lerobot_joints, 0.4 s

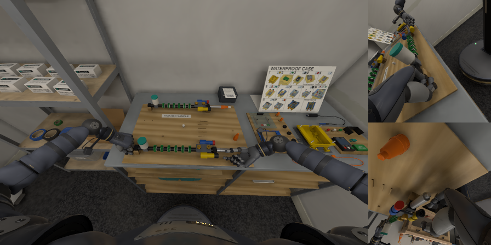R joints 28 66 -57 98 124 -61 95, 396 -198 70, -2 100 1, -17 1 -98, 22, tips 16 21 125, 15 73 125, 7 44 70, -10 41 61, -22 40 55. L joints 25 61 -41 94 99 -69 -78, 428 305 16, 0 0 -100, 0 100 0, 0, tips 35 -65 102, 21 -42 64, 6 -40 63, -10 -37 59, -22 -37 55. Torso joints 783. Base. Head 2 50. Camera 127 2 630, 64 2 -77, 3 -100 0
{"right_j1.pos": 27.7, "right_j2.pos": 66.3, "right_j3.pos": -56.9, "right_j4.pos": 98.2, "right_j5.pos": 123.7, "right_j6.pos": -60.8, "right_j7.pos": 95.5, "right_grip.pos": 23, "right_thumb_x.pos": 15.6, "right_thumb_y.pos": 20.8, "right_thumb_z.pos": 124.6, "right_index_x.pos": 15.2, "right_index_y.pos": 72.6, "right_index_z.pos": 125.3, "right_middle_x.pos": 6.8, "right_middle_y.pos": 43.6, "right_middle_z.pos": 70.2, "right_ring_x.pos": -10.1, "right_ring_y.pos": 40.9, "right_ring_z.pos": 61.3, "right_little_x.pos": -21.9, "right_little_y.pos": 40.2, "right_little_z.pos": 55.3, "left_j1.pos": 24.6, "left_j2.pos": 61.1, "left_j3.pos": -40.7, "left_j4.pos": 93.8, "left_j5.pos": 99.4, "left_j6.pos": -68.7, "left_j7.pos": -78.1, "left_grip.pos": 0, "left_thumb_x.pos": 34.8, "left_thumb_y.pos": -64.7, "left_thumb_z.pos": 102.2, "left_index_x.pos": 20.6, "left_index_y.pos": -42.2, "left_index_z.pos": 63.7, "left_middle_x.pos": 5.7, "left_middle_y.pos": -40.2, "left_middle_z.pos": 63.3, "left_ring_x.pos": -9.6, "left_ring_y.pos": -37.4, "left_ring_z.pos": 58.6, "left_little_x.pos": -21.9, "left_little_y.pos": -37.4, "left_little_z.pos": 54.6, "t1.pos": 783.3, "forward.pos": 0.0, "left.pos": 0.0, "turn_left.pos": 0.0, "pan.pos": 1.6, "tilt.pos": 50.0}

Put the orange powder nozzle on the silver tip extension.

{"right_j1.pos": 33.3, "right_j2.pos": 67.4, "right_j3.pos": -55.0, "right_j4.pos": 99.8, "right_j5.pos": 119.3, "right_j6.pos": -67.8, "right_j7.pos": 92.5, "right_grip.pos": 24, "right_thumb_x.pos": 15.8, "right_thumb_y.pos": 20.8, "right_thumb_z.pos": 124.7, "right_index_x.pos": 15.3, "right_index_y.pos": 73.1, "right_index_z.pos": 125.3, "right_middle_x.pos": 6.2, "right_middle_y.pos": 43.6, "right_middle_z.pos": 73.6, "right_ring_x.pos": -10.1, "right_ring_y.pos": 40.7, "right_ring_z.pos": 65.0, "right_little_x.pos": -21.4, "right_little_y.pos": 40.2, "right_little_z.pos": 57.9, "left_j1.pos": 24.7, "left_j2.pos": 61.0, "left_j3.pos": -40.8, "left_j4.pos": 93.8, "left_j5.pos": 99.2, "left_j6.pos": -68.8, "left_j7.pos": -77.9, "left_grip.pos": 0, "left_thumb_x.pos": 34.7, "left_thumb_y.pos": -65.6, "left_thumb_z.pos": 102.2, "left_index_x.pos": 20.7, "left_index_y.pos": -42.4, "left_index_z.pos": 63.4, "left_middle_x.pos": 5.3, "left_middle_y.pos": -40.1, "left_middle_z.pos": 63.2, "left_ring_x.pos": -9.6, "left_ring_y.pos": -37.4, "left_ring_z.pos": 58.5, "left_little_x.pos": -21.3, "left_little_y.pos": -37.7, "left_little_z.pos": 54.7, "t1.pos": 783.3, "forward.pos": 0.0, "left.pos": 0.0, "turn_left.pos": 0.0, "pan.pos": 1.7, "tilt.pos": 50.0}
